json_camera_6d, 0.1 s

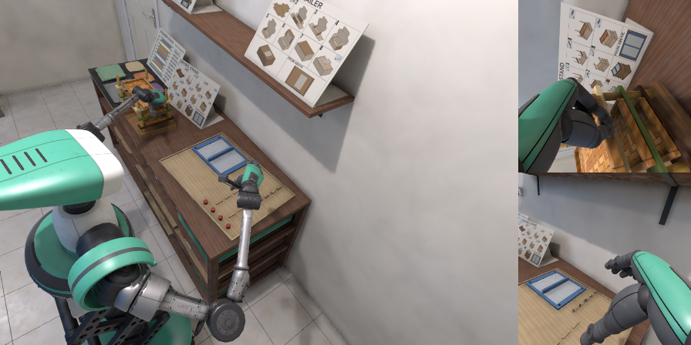R -69 9 1086, -40 8 91, 49 -82 29, 96, tips 15 -12 123, 21 106 124, 4 106 125, -13 107 122, -28 104 102. L -569 -372 1600, -47 17 86, -77 40 -50, 0, tips 15 -39 124, 17 -50 125, 7 -44 69, -10 -41 61, -21 -40 55. Base. Camera 1191, 12 -68 -72
{"right": {"position": [-0.069, 0.009, 1.086], "rotation": [-0.775, -0.563, -0.285, 0.492, -0.822, 0.288], "gripper": 0.096, "thumb": [0.015, -0.012, 0.123], "index": [0.021, 0.106, 0.124], "middle": [0.004, 0.106, 0.125], "ring": [-0.013, 0.107, 0.122], "little": [-0.028, 0.104, 0.102]}, "left": {"position": [-0.569, -0.372, 1.600], "rotation": [0.434, 0.899, 0.059, -0.766, 0.403, -0.501], "gripper": 0.000, "thumb": [0.015, -0.039, 0.124], "index": [0.017, -0.050, 0.125], "middle": [0.007, -0.044, 0.069], "ring": [-0.010, -0.041, 0.061], "little": [-0.021, -0.040, 0.055]}, "base": [0.000, 0.000, 0.000]}

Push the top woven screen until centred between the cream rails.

{"right": {"position": [-0.069, 0.009, 1.086], "rotation": [-0.775, -0.564, -0.286, 0.492, -0.822, 0.288], "gripper": 0.096, "thumb": [0.015, -0.012, 0.123], "index": [0.021, 0.106, 0.124], "middle": [0.004, 0.106, 0.125], "ring": [-0.013, 0.107, 0.122], "little": [-0.028, 0.104, 0.102]}, "left": {"position": [-0.573, -0.376, 1.603], "rotation": [0.434, 0.899, 0.060, -0.766, 0.404, -0.500], "gripper": 0.000, "thumb": [0.015, -0.043, 0.123], "index": [0.018, -0.046, 0.124], "middle": [0.007, -0.044, 0.069], "ring": [-0.010, -0.041, 0.061], "little": [-0.021, -0.040, 0.055]}, "base": [0.000, 0.000, 0.000]}
